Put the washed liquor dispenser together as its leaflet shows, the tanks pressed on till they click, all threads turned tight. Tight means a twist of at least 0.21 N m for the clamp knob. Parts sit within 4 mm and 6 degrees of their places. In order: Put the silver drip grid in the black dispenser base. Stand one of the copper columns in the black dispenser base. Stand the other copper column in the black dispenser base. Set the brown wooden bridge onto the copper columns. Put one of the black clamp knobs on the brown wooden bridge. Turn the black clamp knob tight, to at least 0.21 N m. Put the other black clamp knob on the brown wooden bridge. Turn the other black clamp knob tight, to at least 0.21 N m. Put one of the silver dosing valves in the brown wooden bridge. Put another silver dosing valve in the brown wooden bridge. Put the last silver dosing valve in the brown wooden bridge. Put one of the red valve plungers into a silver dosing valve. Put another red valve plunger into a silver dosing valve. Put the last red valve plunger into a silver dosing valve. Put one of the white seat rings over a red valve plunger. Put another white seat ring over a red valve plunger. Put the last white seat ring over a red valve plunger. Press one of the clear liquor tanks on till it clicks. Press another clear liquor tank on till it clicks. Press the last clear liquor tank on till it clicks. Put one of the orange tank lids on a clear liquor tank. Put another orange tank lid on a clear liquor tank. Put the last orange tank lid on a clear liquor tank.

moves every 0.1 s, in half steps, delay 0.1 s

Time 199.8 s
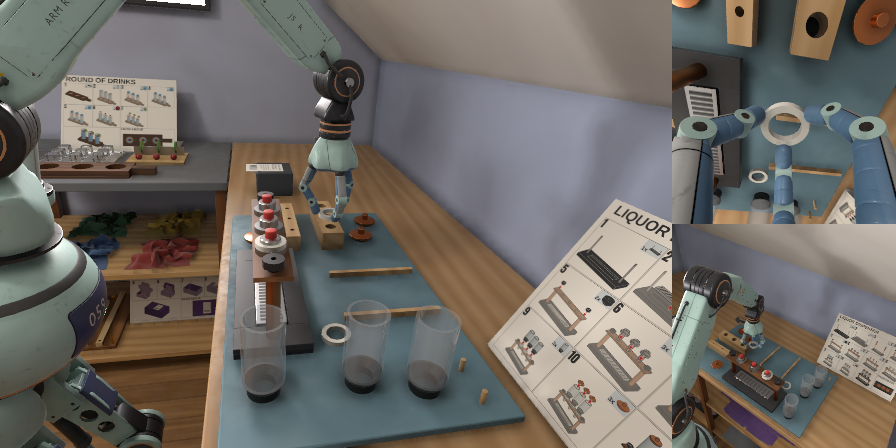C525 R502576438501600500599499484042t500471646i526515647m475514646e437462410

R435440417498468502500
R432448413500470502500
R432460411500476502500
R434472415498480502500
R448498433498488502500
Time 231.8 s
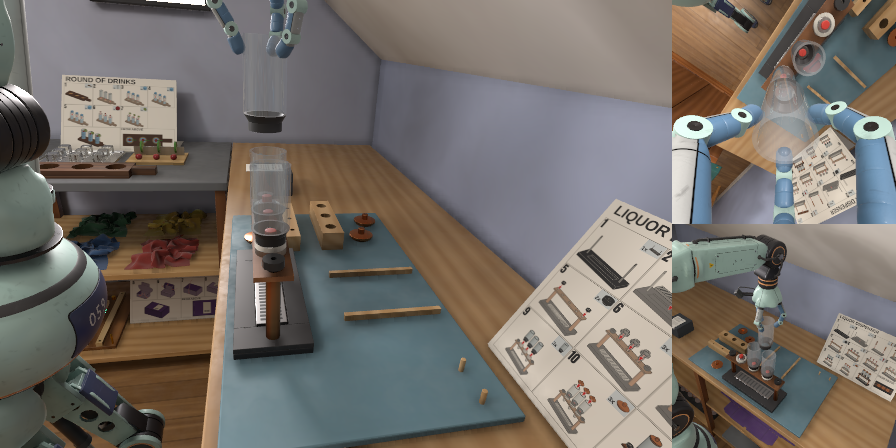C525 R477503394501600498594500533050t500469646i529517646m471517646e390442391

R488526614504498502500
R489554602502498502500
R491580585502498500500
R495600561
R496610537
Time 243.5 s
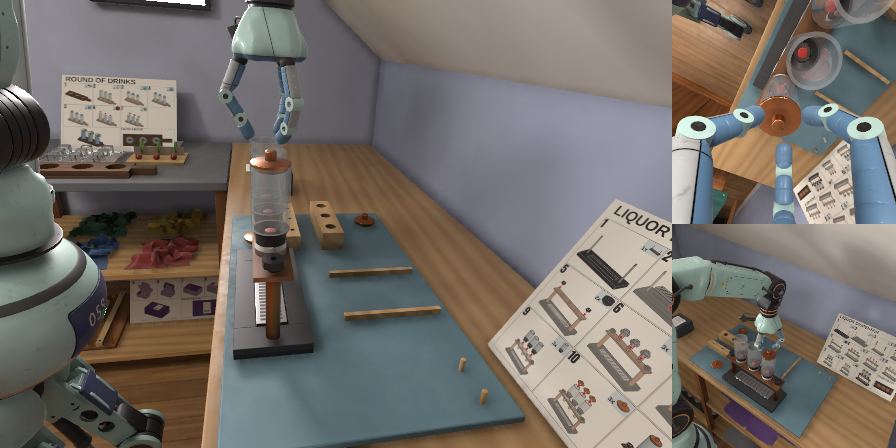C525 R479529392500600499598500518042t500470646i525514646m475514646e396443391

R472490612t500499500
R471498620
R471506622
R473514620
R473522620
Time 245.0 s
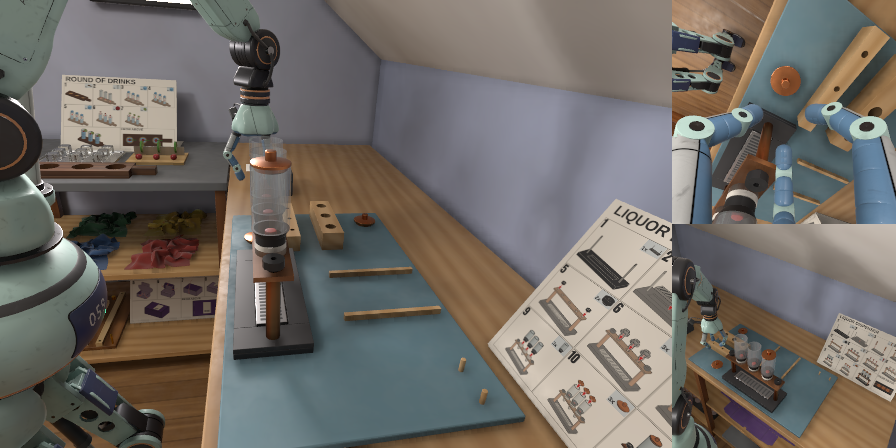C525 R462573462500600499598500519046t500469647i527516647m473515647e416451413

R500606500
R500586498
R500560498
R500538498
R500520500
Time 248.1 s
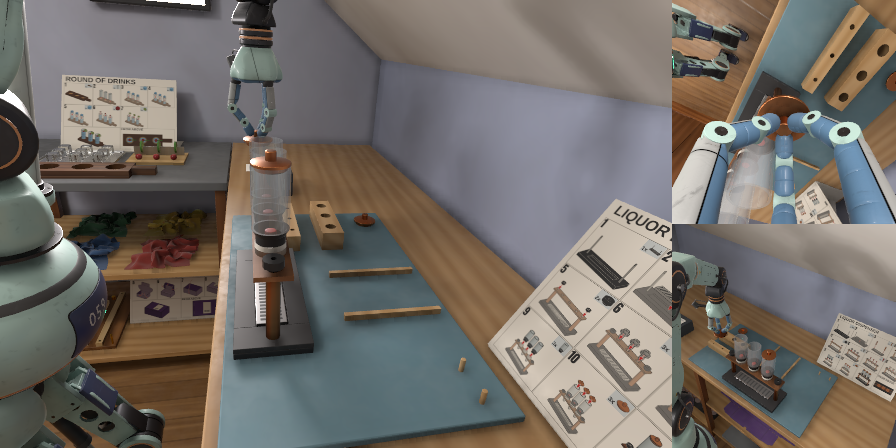C525 R466540448500600500598500519010t500487646i511506646m489507646e402444398

R526444403
R528466390498502500500i486493492
R530488386
R530502388
R526514405
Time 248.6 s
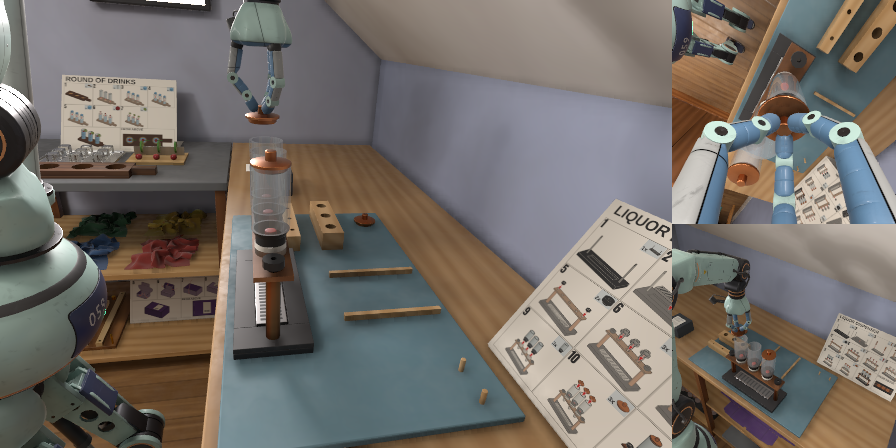C525 R472527422500600501598500518010t500487646i511506646m489507646e393442391

R520524425
R512530458
R504528483
R502516496
R500506498
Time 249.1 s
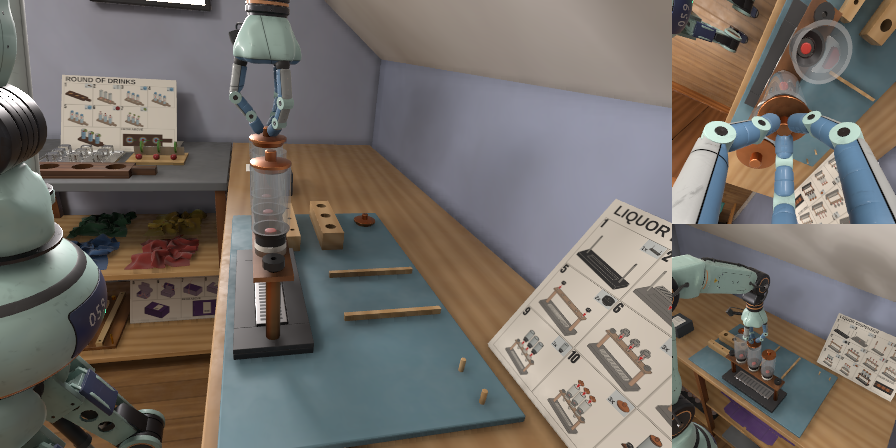C525 R476532405500600500598500518010t500487646i511507646m489507646e395442392

hold
hold
R500502500
R500504500
R502508500
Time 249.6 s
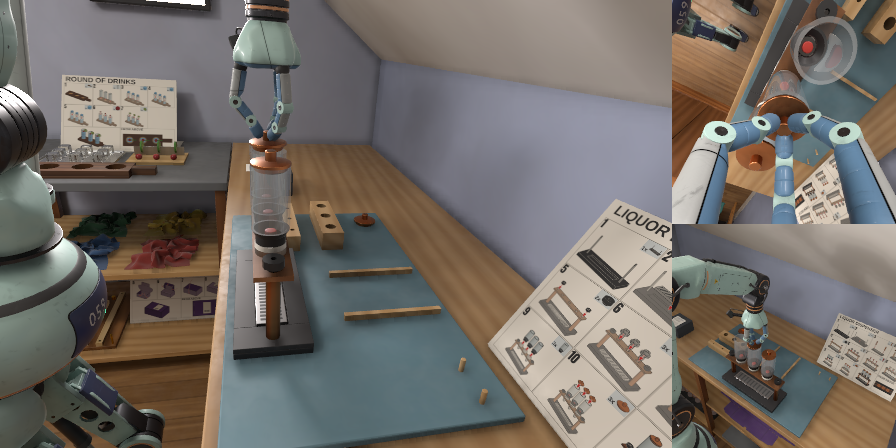C525 R476533405500600500598500518010t500487646i511507646m489507646e395442392

R502510500
R500512500
R500510500
R500506500
hold
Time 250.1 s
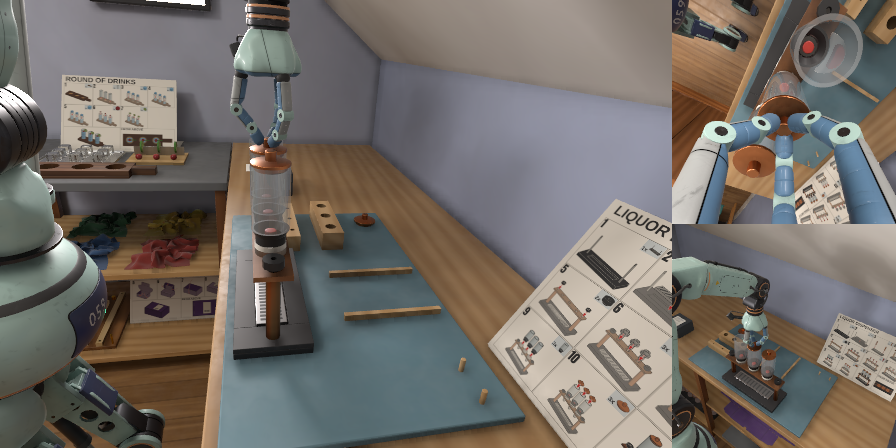C525 R477536405500600500598500518010t500487646i511507646m489507646e396443392

hold
R500502500500496500500t500505498i493497497m507496497
R500502500500494500500t500499500i499500500m501500500
R500500500t500498500i502501500m498501500
R500498500t500496500i504502500m497502500
R500482500500502500500t500490500i510505500m491505500
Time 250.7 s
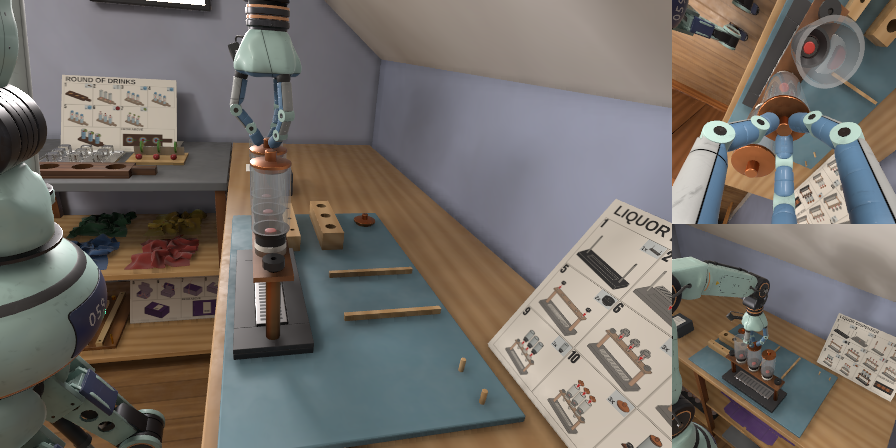C525 R477536405500600500598500520013t500486646i512507646m487508647e396443392

R502462504500506500500t500484500i515509500m485509500
R510452517i512507500m488507500
R520458536
R537484562
R549514583
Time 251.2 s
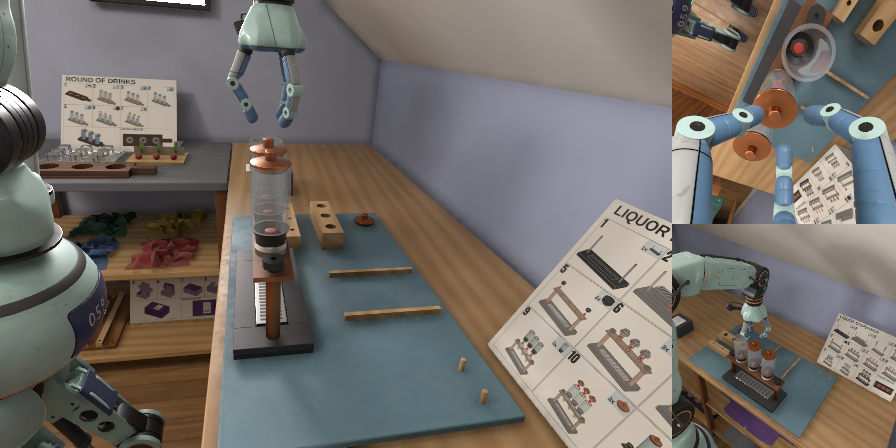C525 R479527409500600500598500518045t500469646i526515646m474515646e396443392

R554536593502500498500
R555550595
R553556595
R552558593504500498500
R554560593
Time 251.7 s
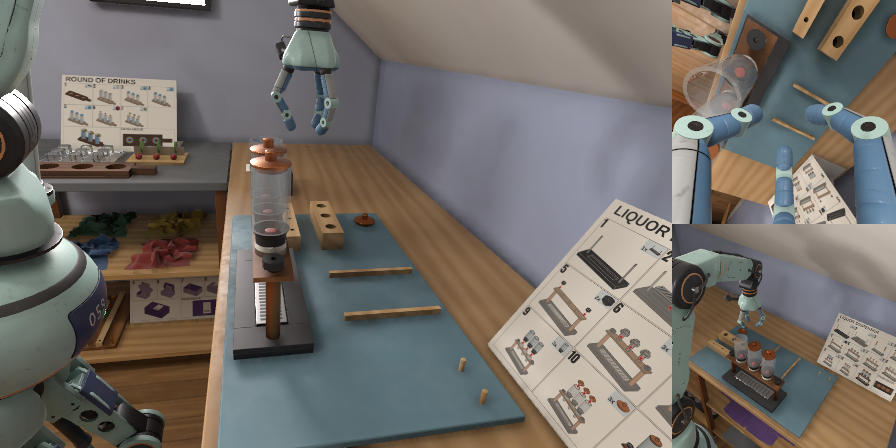C525 R493536433501600500598500518047t500469646i527516646m473516646e415449401

R552560591
R552560591504498496500
R552560593
R554560593
R554560593
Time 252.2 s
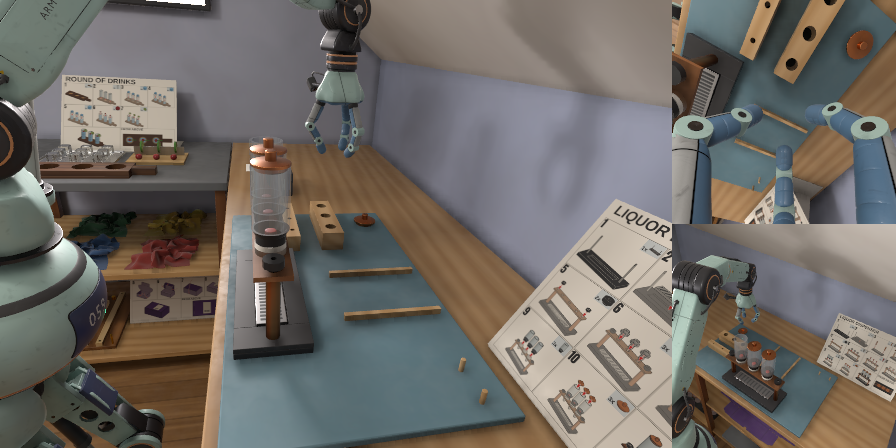C525 R507552458502600501598498518047t500469646i527516646m473516646e434462416

R554562593504500496500
R552564589
R549570583
R545580580
R540592568504500496500
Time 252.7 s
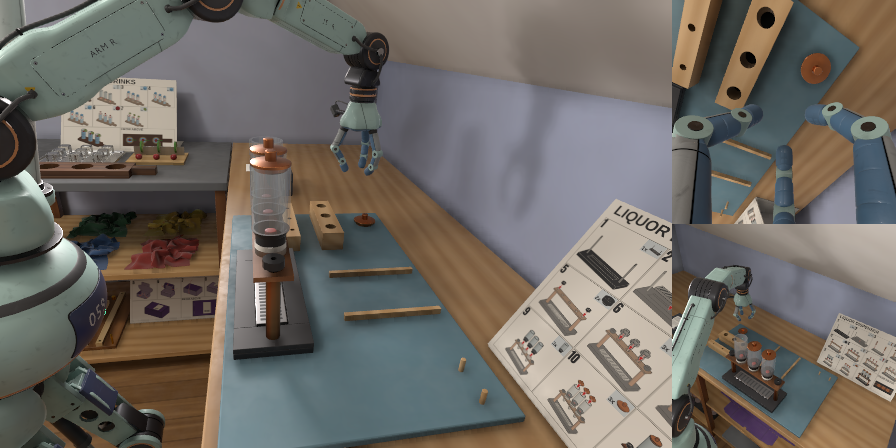C525 R521569482503600502598497518047t500469646i527516646m473516646e449487433

R534598555
R522592536
R512580519
R507558507
R504538502
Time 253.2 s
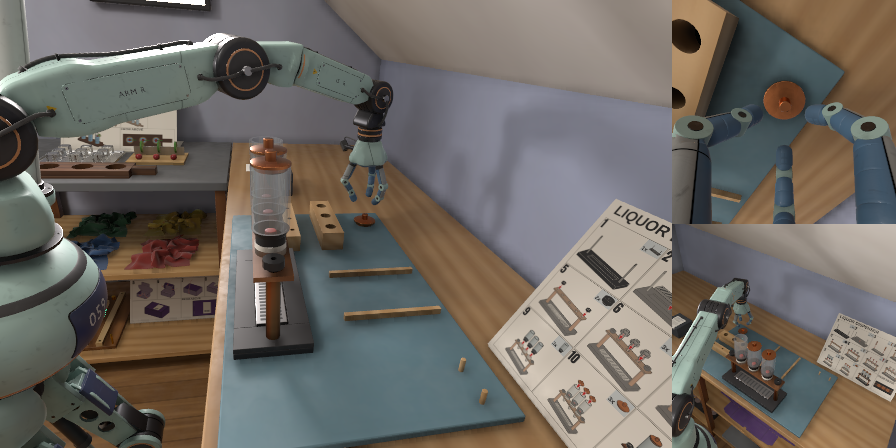C525 R528593495504600503598495518047t500469646i527516646m473516646e456515442

R502518500
hold
hold
R500512500t500505500i496497500m505497500
R502526500t500511500i491494500m510494500
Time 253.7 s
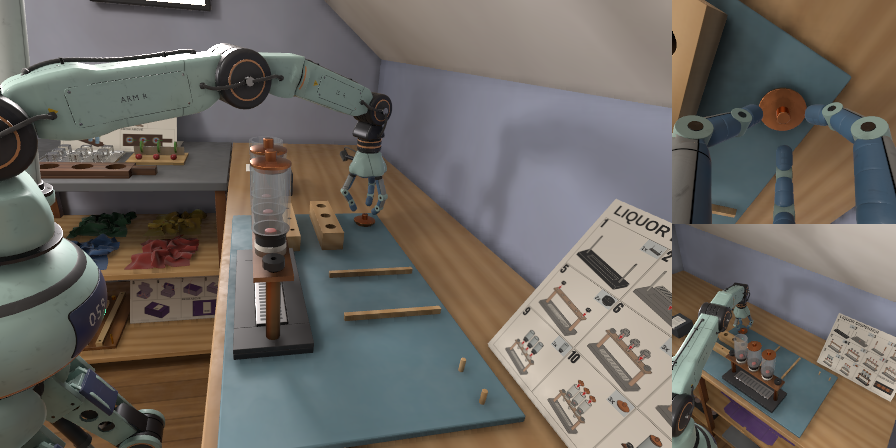C525 R528598495505600503598495518047t500469646i527516646m473516646e457517443

R502528500t500511500i491494500
R500520500t500511500i490494500m510494500
R500510500t500511500i490494500m510494500
R500504500t500506500i495497500m505497500
Rt500503499i495497498m505497498
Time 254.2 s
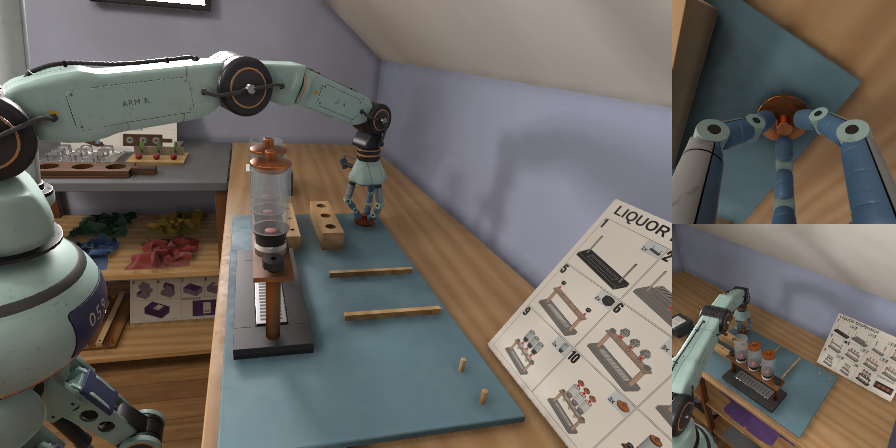C525 R529603495505600503598495518018t500484646i515509647m485509647e457521443

Rt500506497i491495495m509495495
R500496500t500510495i487493492m513492492
R500482500m512493493
R498462496
R486434483i489494494
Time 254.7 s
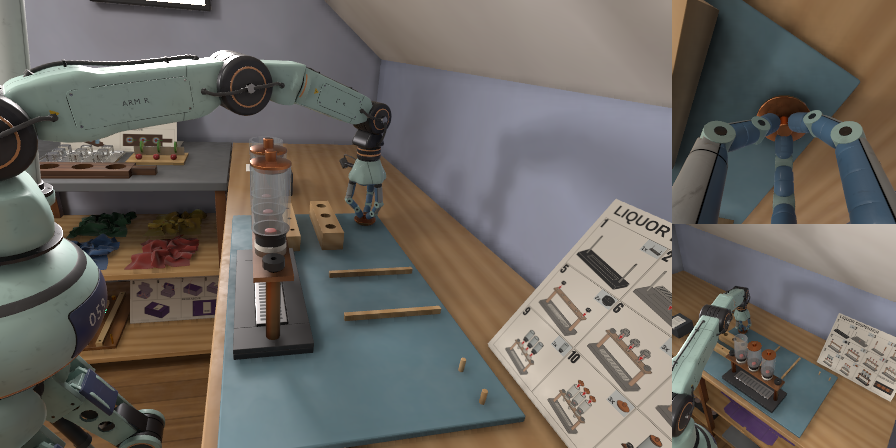C525 R529602495505600503598494518010t500487646i512506645m488507646e457520443

R476412468
R465404452
R453408441
R448412433
R446418427
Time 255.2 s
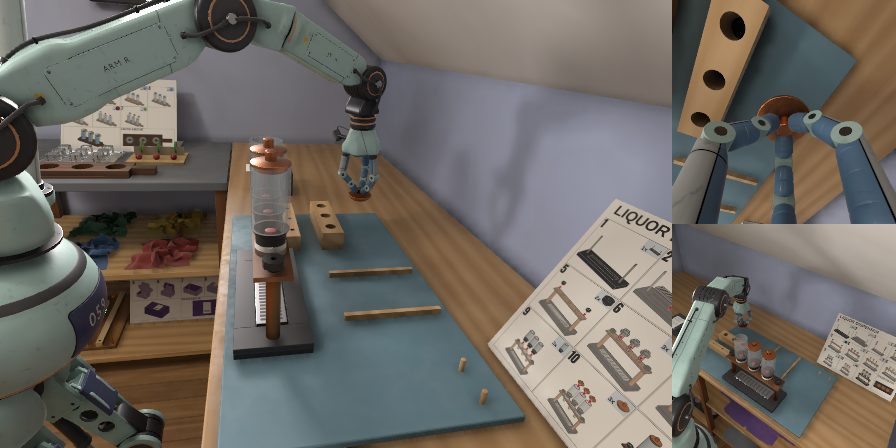C525 R521580486506600504598494518010t500487646i512506645m488507646e450491435

R443424424
R441426424
R442426426
R442426426
R443426424
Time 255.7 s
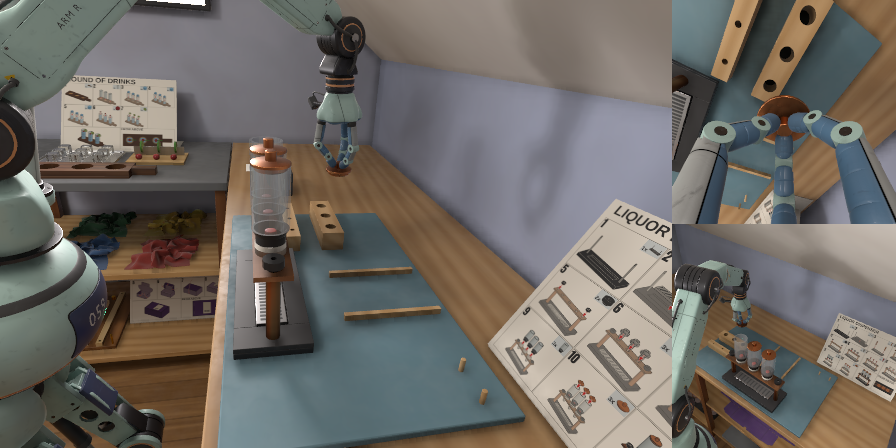C525 R506559466506600504598493518010t500487646i512506645m488507646e435464419

R441424422
R443426424
R443426424
R443428424498500504500
R441430422
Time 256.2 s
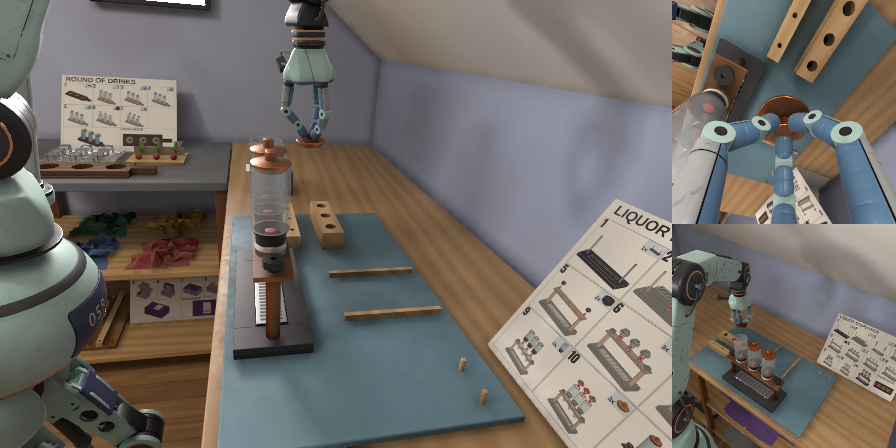C525 R490539445506600504598493518010t500487646i512506645m488507646e414448403

R441442422
R444460428
R456492445i490494494
R472522461
R488534481
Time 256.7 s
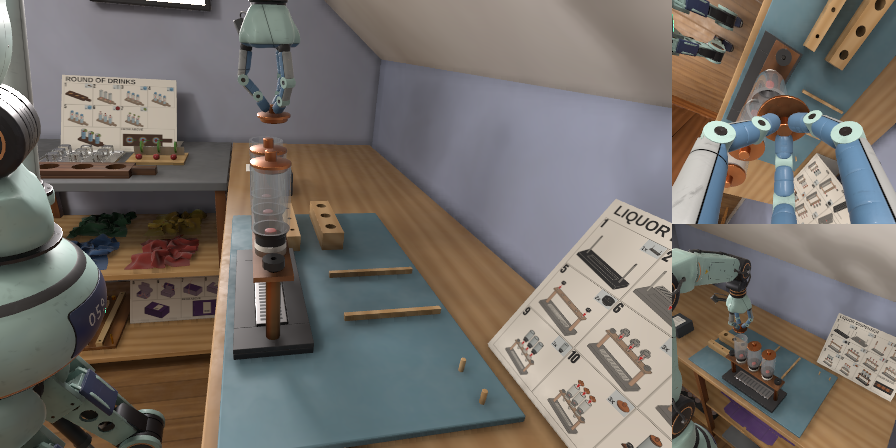C525 R475527426505600504598494518010t500487646i512506645m488507646e394442392

R497528494
R500516500500500500500
hold
hold
hold
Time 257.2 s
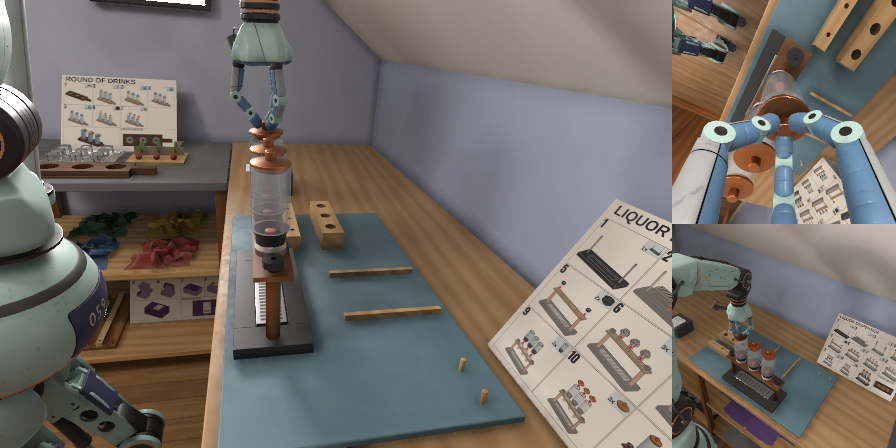C525 R473533424504600504598495518010t500487646i512506645m489507646e393442391

R500504498
R500506498
R500508498
R500510500
R500512500
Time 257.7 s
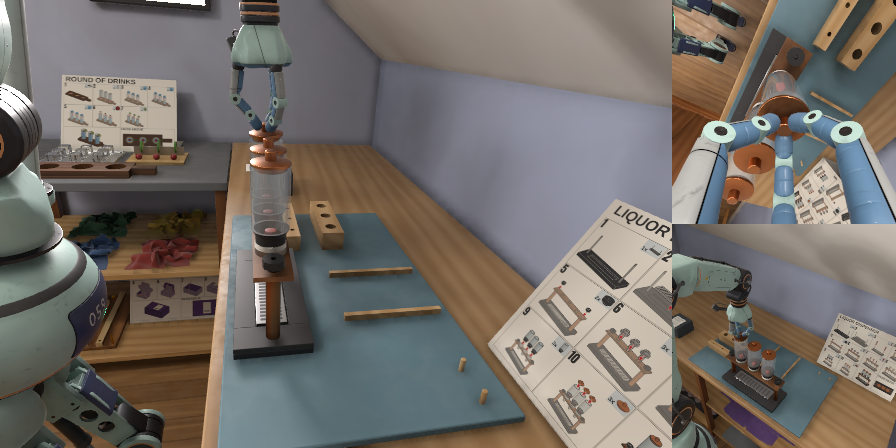C525 R473534423504600504598495518010t500487646i512506645m489507646e394442392

R500510500
R500506500
Rt500509495i491494495
hold
hold
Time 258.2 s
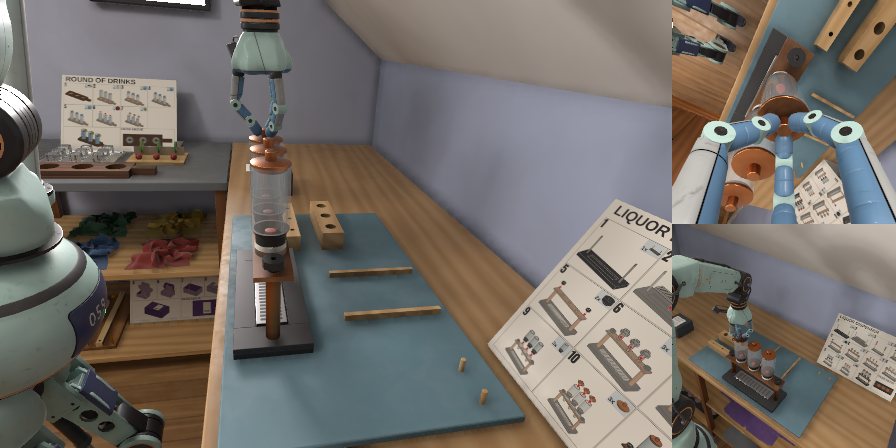C525 R473536423504600504598495518010t500487645i512506645m489507646e394442392

R500500500500498500500t500504498i495497498m506496497
R500500500500496500500t500500501i499500500m500499500
R500500500500496500500t500498500i502501500m498501500
R500498500t500496500i503502500m496502500
R500486500500502500500i503502499
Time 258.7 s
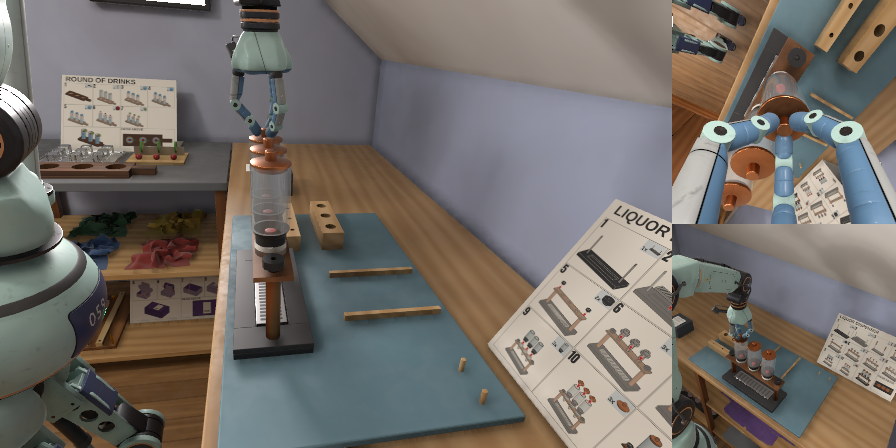C525 R473536423504600504598495520013t500486646i513507646m487507646e394442392

R500468500500504500500
R500444500498504502500t500497500i502501500m498501500
R500428500494502505500t500497501i502501501
R502432500495500507500m498501501
R502442502495500507500
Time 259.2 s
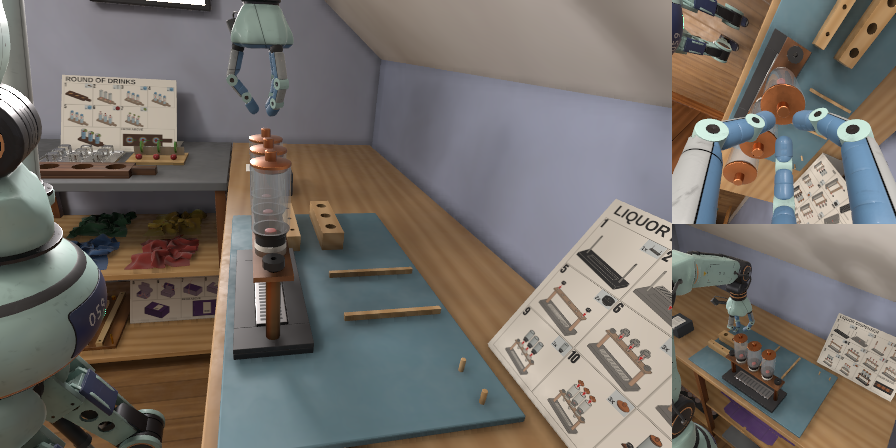C525 R473525423503600502598497518021t500481646i516509646m484509646e392442391

R500460500t500499500
R500474500
R500486500
hold
hold
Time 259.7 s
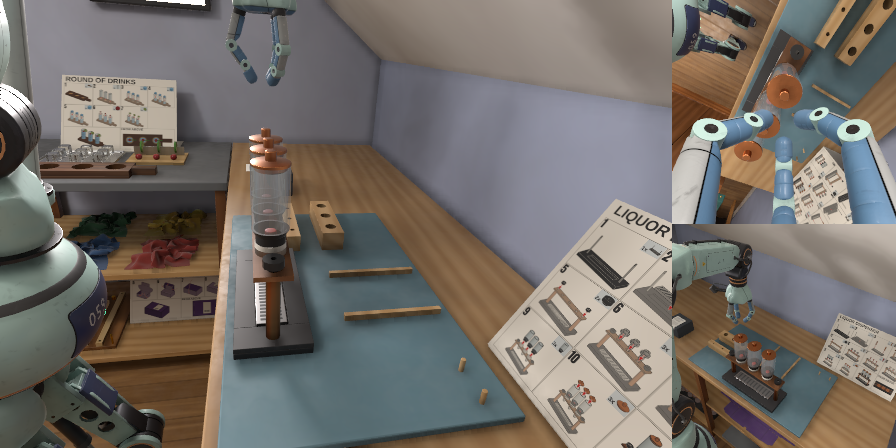C525 R473515423500600500598500518024t500480646i517510646m483510647e393442391

hold
hold
hold
hold
hold
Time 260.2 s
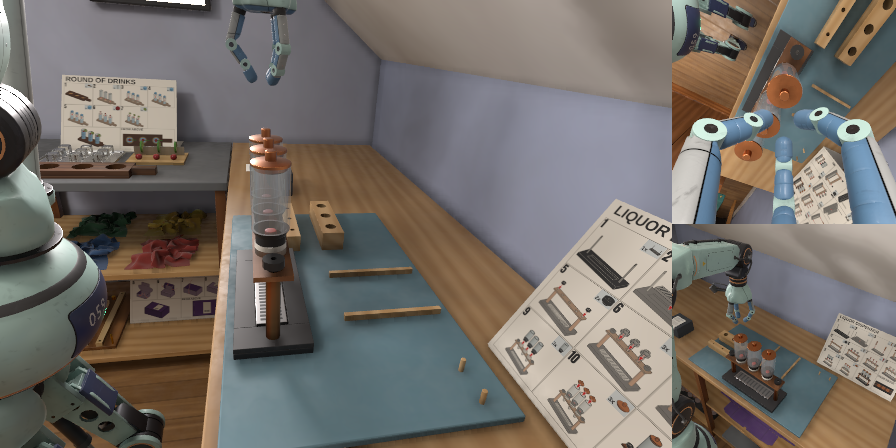C525 R473515423500600500598500518024t500480646i517510646m483510647e393442391

hold
hold
hold
hold
hold
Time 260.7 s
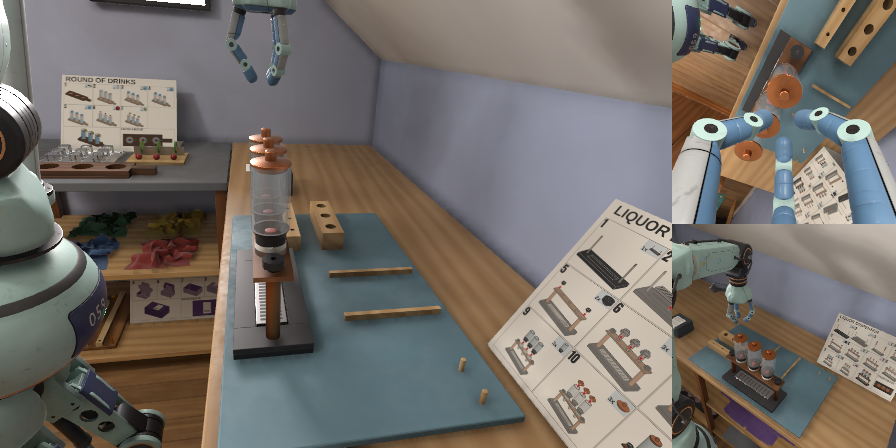C525 R473515423500600500598500518024t500480646i517510646m483510647e393442391

done
